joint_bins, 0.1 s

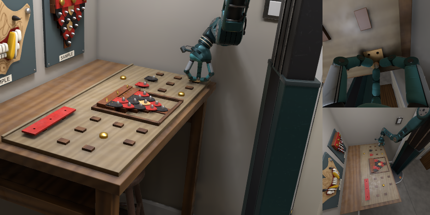R joints 90 19 70 37 -104 71, 145 -376 25, 0 1 -100, -92 -40 0, 18, tips 0 -17 136, 15 9 136, -15 9 136. Torso joints 811. Base. Camera 329 1295 601, -2 -92 -39, -100 -1 7

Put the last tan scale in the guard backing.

128 128 128 128 128 128 27 128 130 128 127 127 128 130 127 128 128 128 128 128
